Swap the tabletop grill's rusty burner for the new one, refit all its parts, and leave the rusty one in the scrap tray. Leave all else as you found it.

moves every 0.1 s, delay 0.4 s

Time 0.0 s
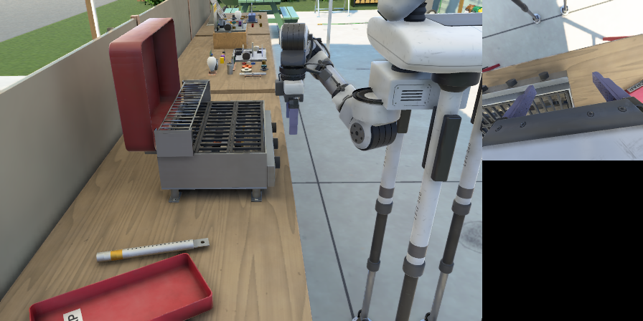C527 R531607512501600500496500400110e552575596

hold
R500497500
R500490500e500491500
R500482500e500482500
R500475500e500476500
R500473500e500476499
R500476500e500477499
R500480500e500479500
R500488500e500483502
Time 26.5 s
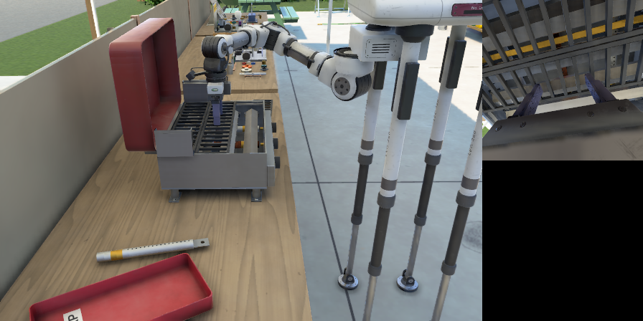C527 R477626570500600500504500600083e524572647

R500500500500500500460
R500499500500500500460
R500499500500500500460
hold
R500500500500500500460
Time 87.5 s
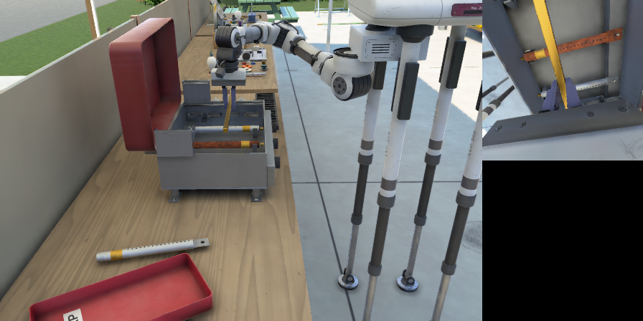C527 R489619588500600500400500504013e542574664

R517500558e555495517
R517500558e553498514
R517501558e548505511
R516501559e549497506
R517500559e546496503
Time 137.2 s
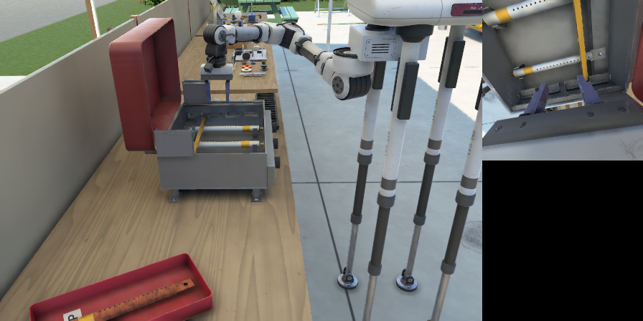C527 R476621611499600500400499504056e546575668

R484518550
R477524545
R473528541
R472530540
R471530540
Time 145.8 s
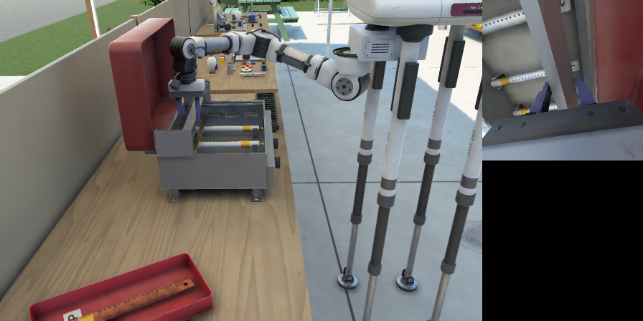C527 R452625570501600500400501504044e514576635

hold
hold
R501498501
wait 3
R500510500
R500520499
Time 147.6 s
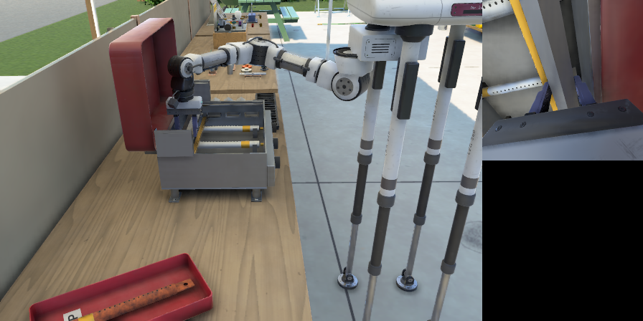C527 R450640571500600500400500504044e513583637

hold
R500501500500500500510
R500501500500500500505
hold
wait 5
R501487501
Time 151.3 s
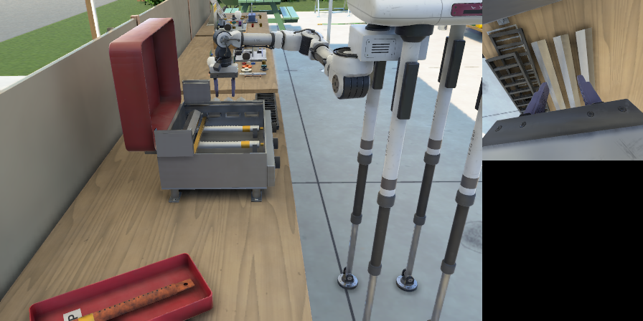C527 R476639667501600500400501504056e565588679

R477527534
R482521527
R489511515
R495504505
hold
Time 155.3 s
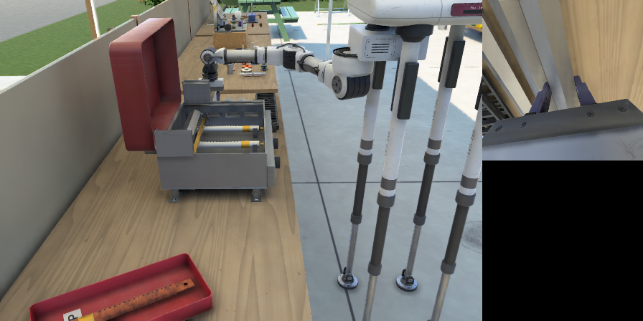C527 R463656693500600501400500503044e552597675

R524459477
R518469464
R513478455
R508488447
R504494444
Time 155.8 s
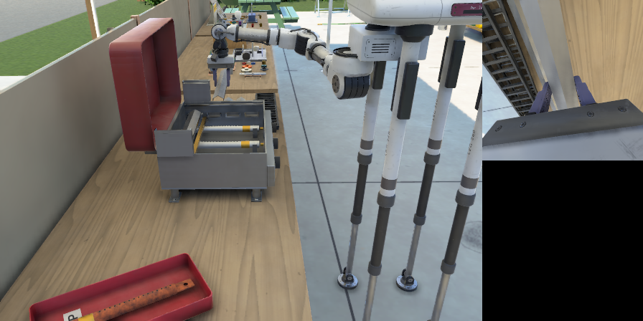C527 R477629689500600500400500504044e567582679

R502499442
R501499442
R501499442
R501499442
R501500441
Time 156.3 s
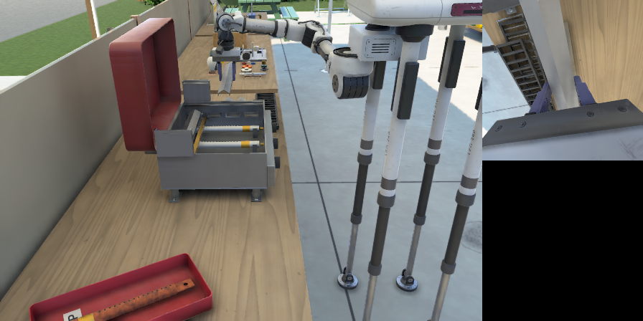C527 R481621665500600501400500504044e570577678

R502499442
R502499442
R502499443
R501499442
R501499443
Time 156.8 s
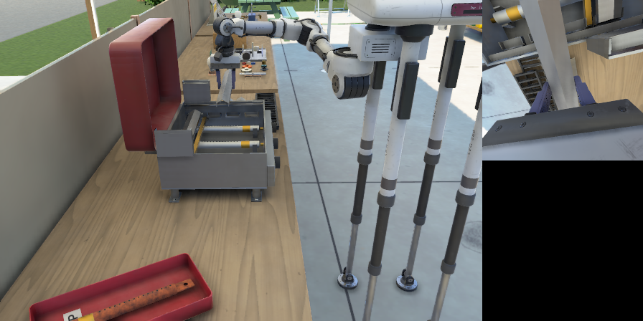C527 R482621639500600500400500504044e564574675

R502499442
R502499443
R502499443e465503477
R501499443e461510475
R498500444e462507471
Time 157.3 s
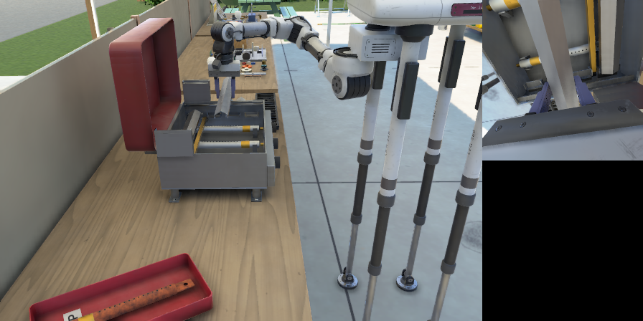C527 R482620607500600501400500504044e548569666

R492501448
R483505460
R474508474
R469510489
R471510497499500501500
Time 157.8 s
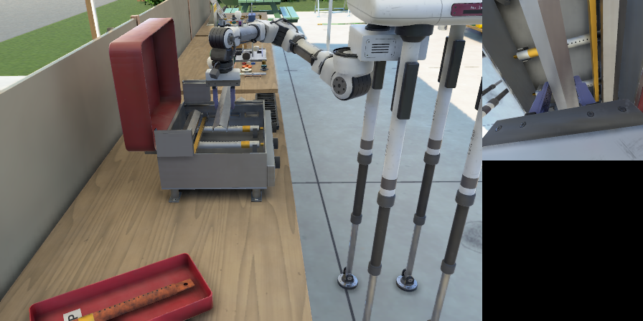C527 R482620582501600501400501504044e533570656

R481507501
R492502501
hold
hold
hold
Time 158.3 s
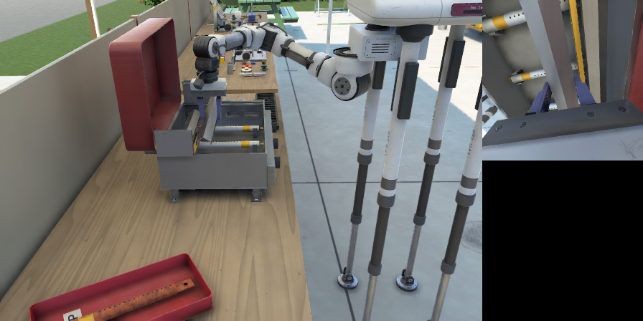C527 R470624570501600500400500504044e521572644

R500510500
R500520500
R500528500
R500526500
R500521500
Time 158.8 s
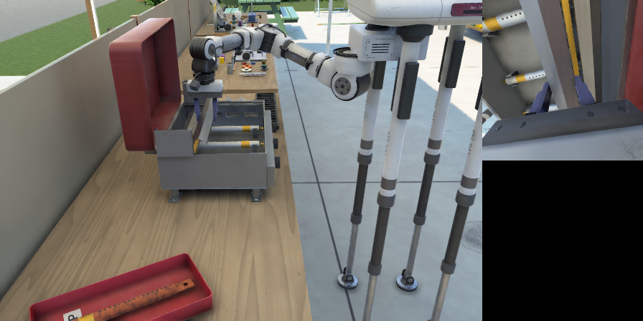C527 R468626570500600500400500504044e520573644

R500514500
R500510500
R501507500
R500505501
hold
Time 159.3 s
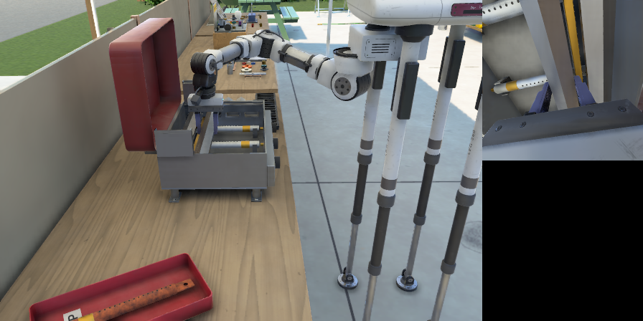C527 R468638570500600500400500504044e519578645

hold
R500501500500500500510
hold
hold
hold
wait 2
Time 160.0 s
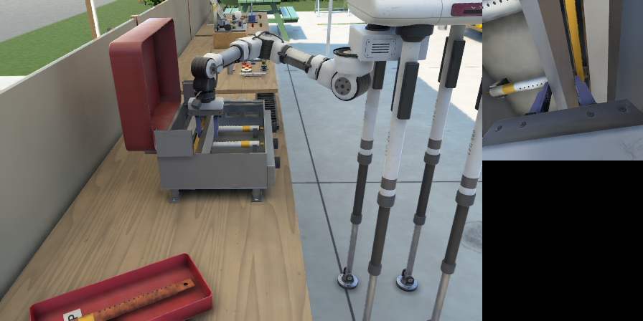C527 R468640570500600500400500504044e519579645

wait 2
R500487501
R501475505
R505470518
R508475533
R511482547
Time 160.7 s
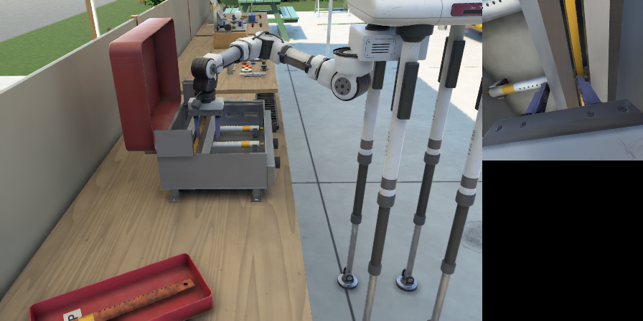C527 R468640570500600500400500504054e519580645

R512489554500500500503
R514493558
R514495558
R513495558
R513495558
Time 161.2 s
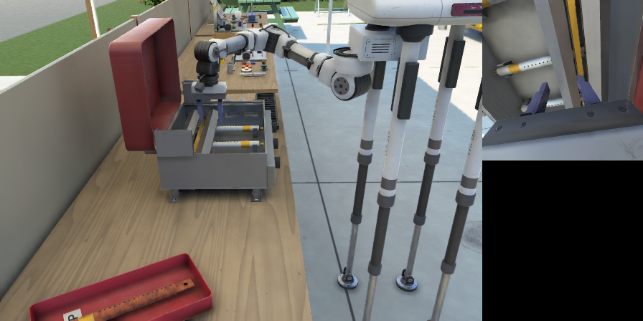C527 R471629581500600500400500504054e527575653

R513495558
R514495558
R513497558
R511500559
R507506558
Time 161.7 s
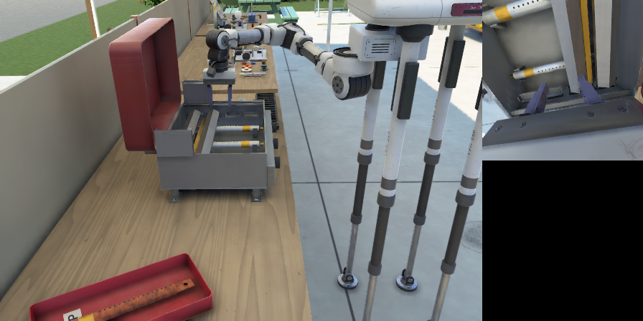C527 R478625610500600500400500504057e547576669

R503513557
R499521555
R495527553
R492531550
R490533548
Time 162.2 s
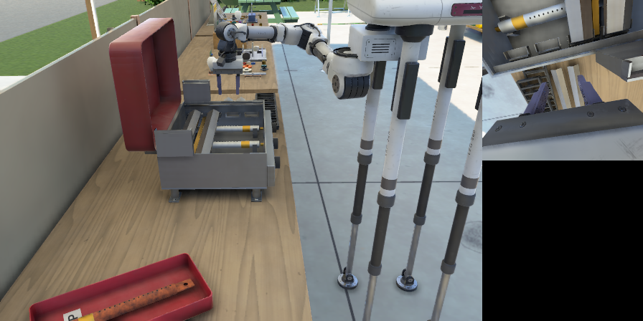C527 R484626642500600499400500504057e568581679

R489534547
R489535547
R489535547
R490534546
R491529539
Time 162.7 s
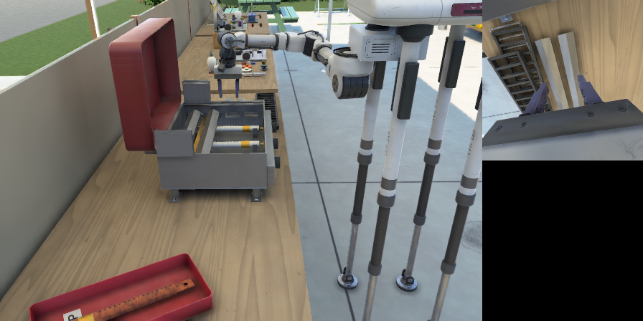C527 R482640668500600499400500504057e571590681

R492522531
R495512518
R498505507
hold
R500500499
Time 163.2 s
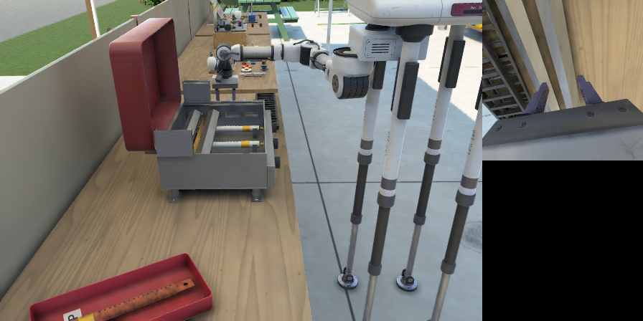C527 R478656690500600499400500503057e567599681

hold
R500507500
R500522500
R500529500
R499525500
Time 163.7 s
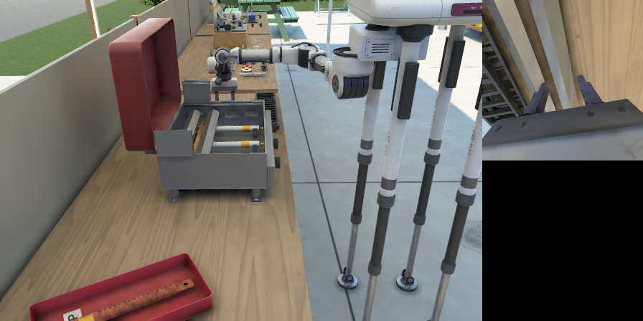C527 R477659693500600500400500503057e567599681

R500514500
hold
hold
R500500500500500500460
R500500500500500500460
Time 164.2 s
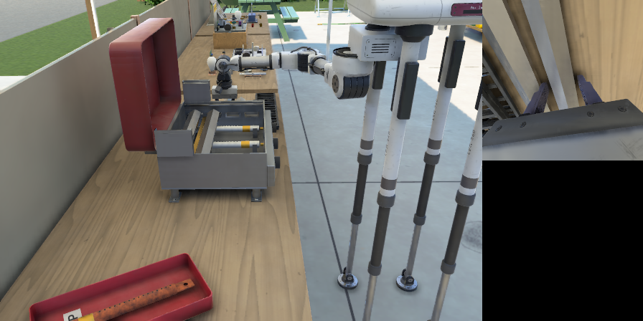C527 R477668693500600500400500503057e567603681

R500500500500500500460
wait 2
R500500500500500500460
R500500500500500500490
R500500500500500500490
R500500500500500500490
hold
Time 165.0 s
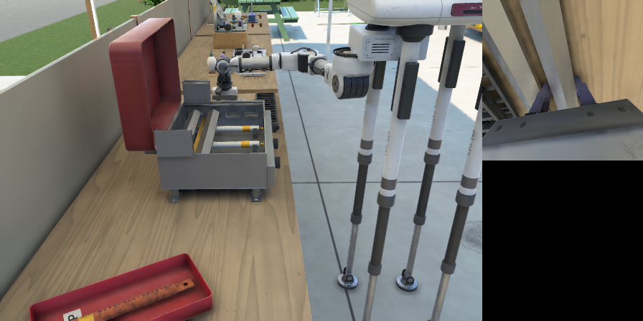C527 R477669693500600500400500503044e567604681

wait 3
R500489500
R500475500
R501457500
R503447499
R505440499
R506440498
R507442495
R507445488
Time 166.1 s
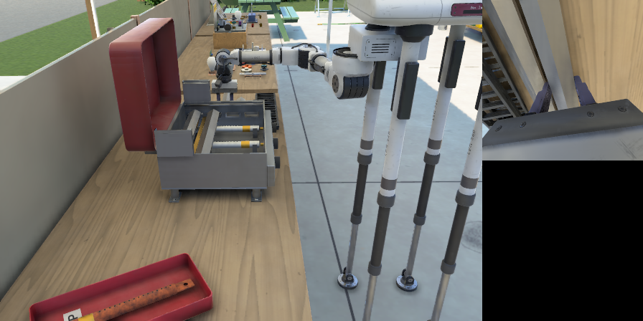C527 R477658693500600500400500503044e567600681

R507454476
R506464464
R505478453
R504488445
R504496441
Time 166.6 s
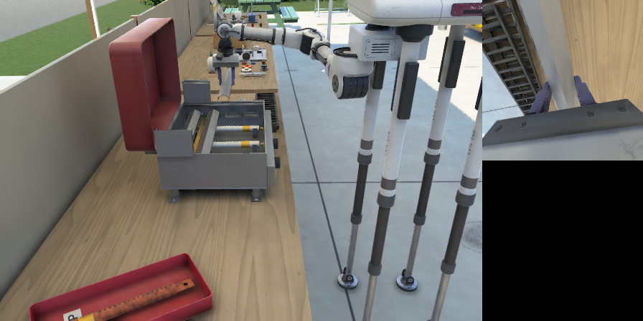C527 R480629690500600500400500504044e569585680

R504498440
R503500440e490499497
R503500440
R503501440
R504500440
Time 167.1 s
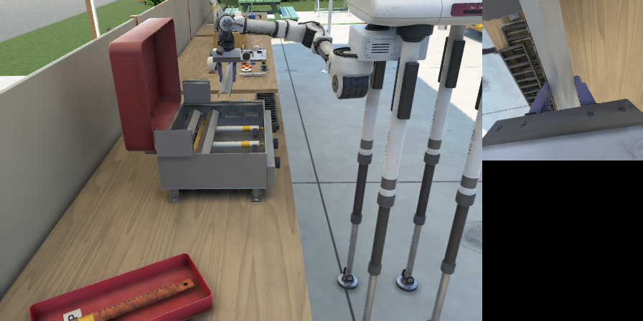C527 R482621665500600500400500504044e571578678

R503499440
R503499440
R503500440
R504500440
R503499441
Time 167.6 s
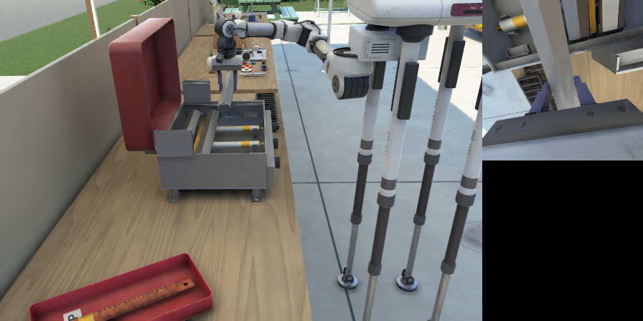C527 R483621634500600500400500504044e564576676

R503499441
R503500440
R504500440
R504501441e461506472
R504502444e461510471
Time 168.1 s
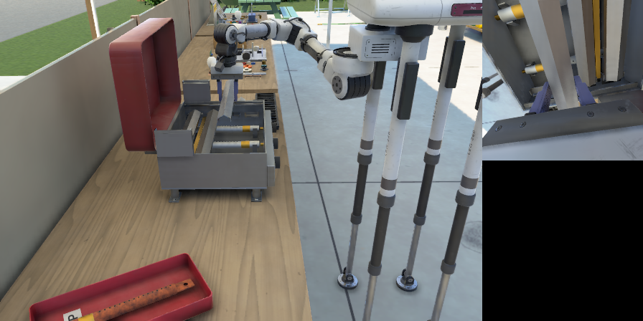C527 R485621605500600500400500504044e551572669

R503507455
R501510469
R501508484
hold
hold
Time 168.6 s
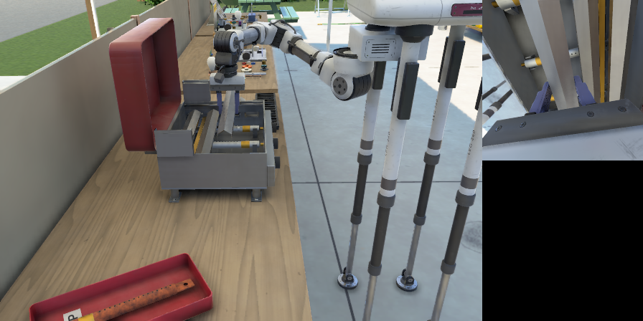C527 R486622575500600500400500504044e532571656

hold
R500499500
R500501500
R500510500
R500520500
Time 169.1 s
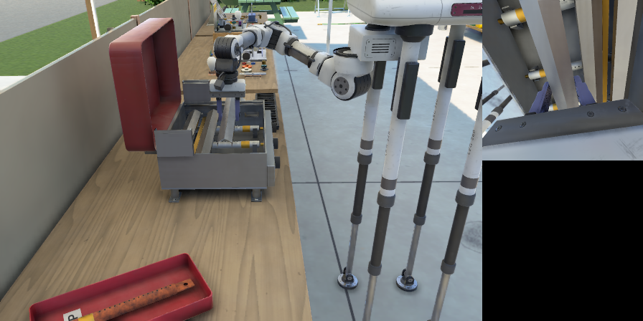C527 R486625569500600500400500504044e527572651

R500526500
R500526500
R500521501
R500515500
R501510500
R501507500
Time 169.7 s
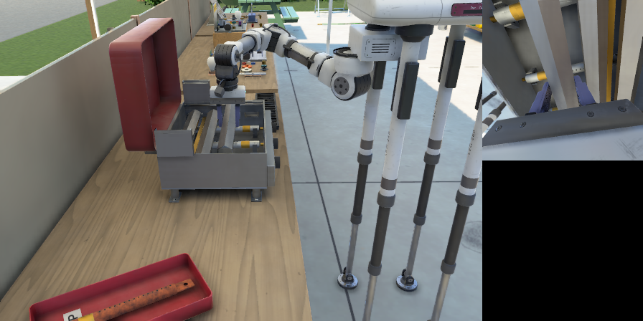C527 R486632569500600500400500504044e526574651

R500504500
hold
hold
R500501500500500500510
hold
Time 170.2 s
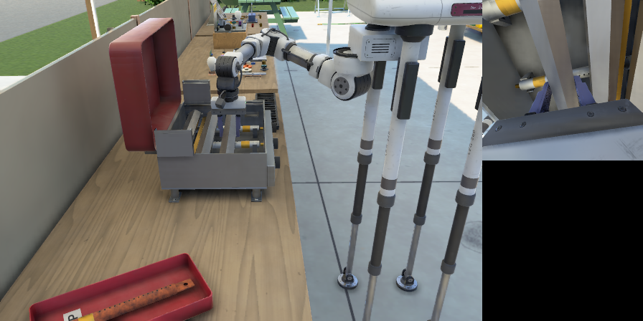C527 R487640569500600500400500504044e525578652

hold
hold
hold
hold
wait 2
R500487501
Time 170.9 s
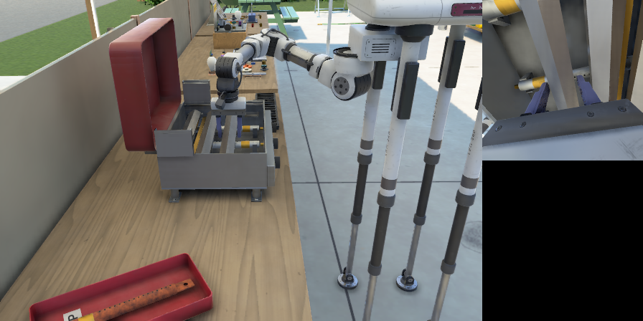C527 R486640569500600500400500504054e525578652

R500475505
R500470518
R501475533
R502483547
R502489555500500500503
R503493558
R502494559
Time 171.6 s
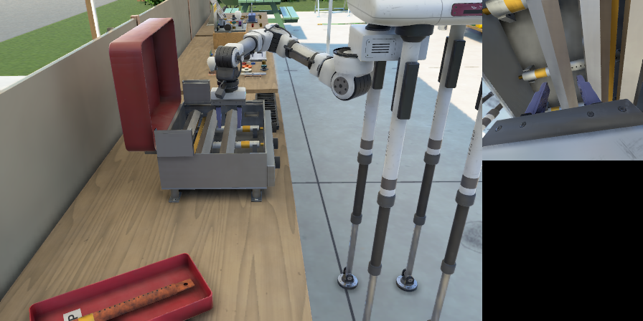C527 R486631574500600500400500504054e527575653

R502495559
R502495559
R503496558
R503496558
R502497559
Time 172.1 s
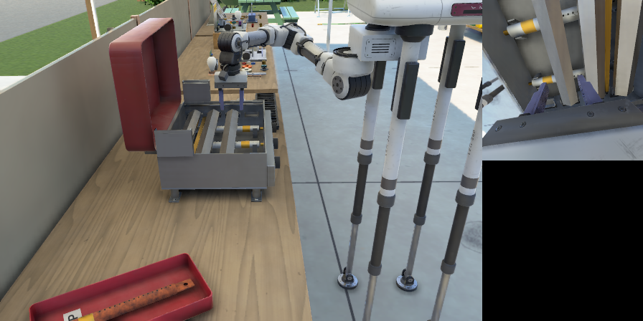C527 R488626604500600499400500504057e550577671

R502499559
R502506558
R502513556
R502521554
R502526552
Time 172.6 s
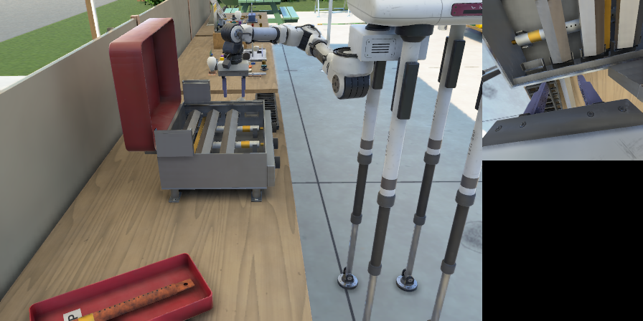C527 R490624631500600499400500504057e564580677

R501531550501499500500
R501533548
R501535547
R502535547
R502535547
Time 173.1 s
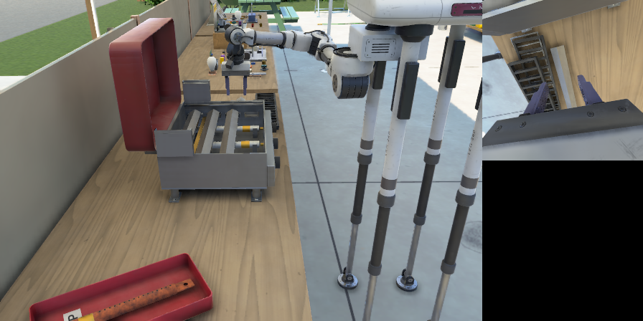C527 R491635661500600499400500503057e578589682

R502533546
R502529540
R501523531
R500513518
hold
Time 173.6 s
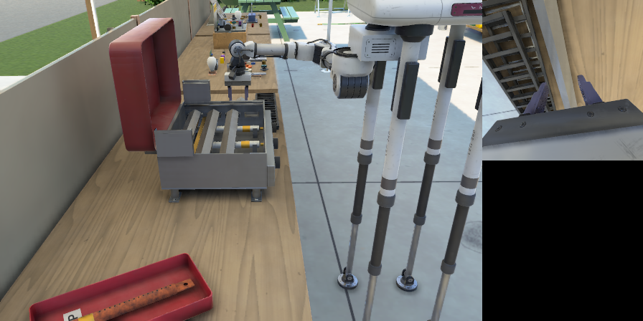C527 R492651682500600499400500503057e583597683

hold
hold
hold
R500515500
R500528500
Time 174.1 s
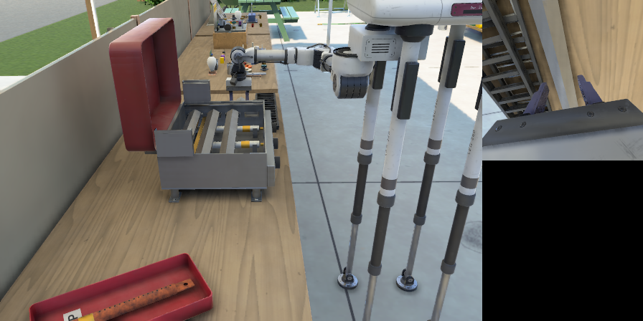C527 R493659693500600500400500503057e583602684

R500530500
R500519500
hold
R500503500
hold
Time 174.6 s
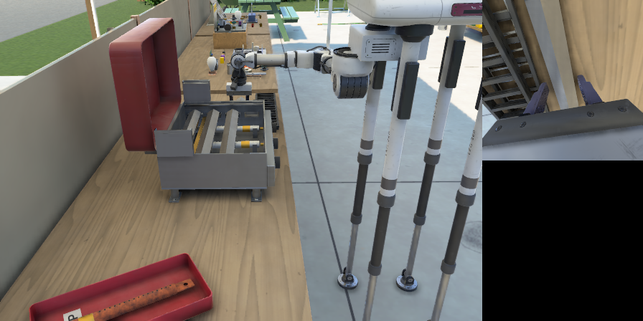C527 R493666693500600500400500503057e583604683

R500500500500500500460
R500500500500500500460
R500500500500500500460
hold
R500500500500500500460
R500500500500500500490
R500500500500500500490
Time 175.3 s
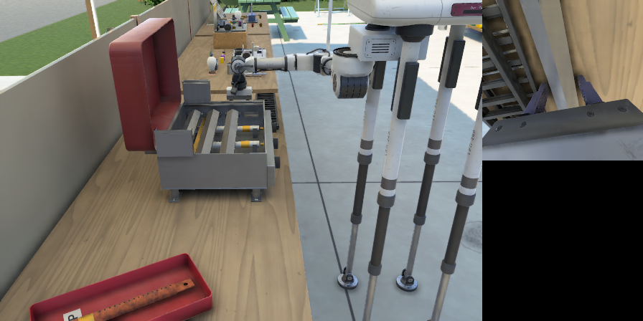C527 R493669692500600500400500503054e583607683

R500500500500500500490
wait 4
R500489500
R500475500
R500457500
R501446499
R500440500
R500439499e495474498
R501441493e496474497
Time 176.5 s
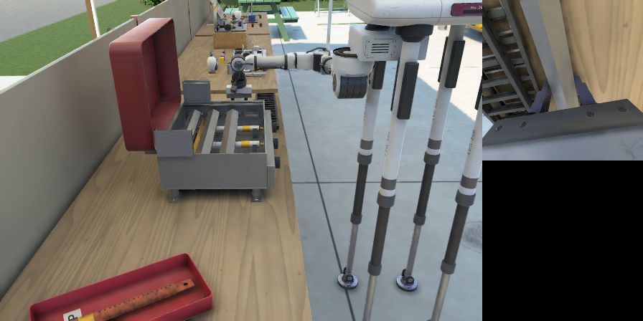C527 R493665693500600500400500503044e583604684

R502444486e498471496
R503453474e502461493
R503464463e504465493
R505478452
R506488445
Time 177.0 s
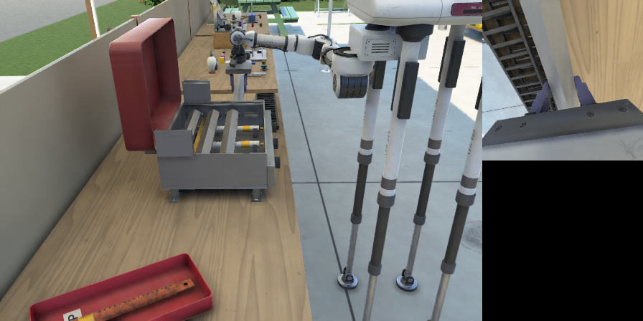C527 R493637692500600500400500503044e582591683

R507496442
R507499441
R506500440
R506500440
R506500440
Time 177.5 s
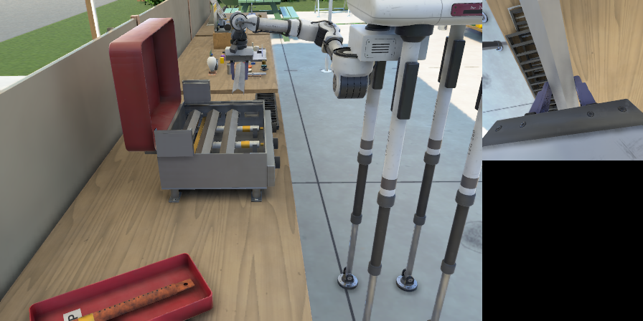C527 R495621672500600500400500503044e584578680

R506500440e480497496
R506500440e476498495
R506501440
R506500440
R507499440
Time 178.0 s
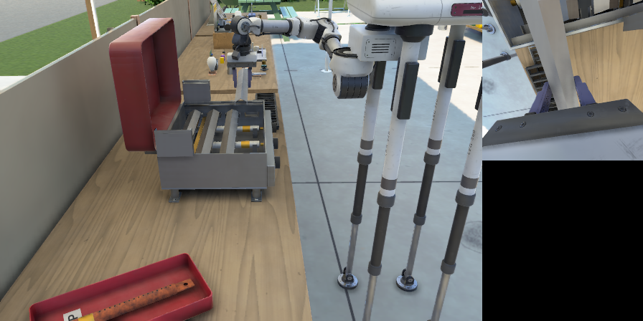C527 R498621643500600500400500503044e580574679

R506499440
R506500440e459494482
R506500440e453504481
R506500440e450508478
R506500441e454499472
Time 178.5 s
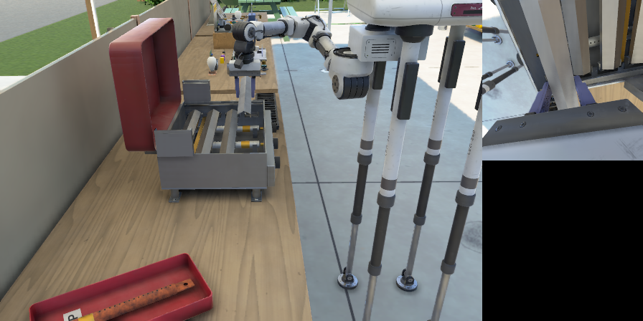C527 R500621613500600500400500503044e566570675

R506502443e455501469
R505507454e460510474
R504511468e471512481
R502508484
hold
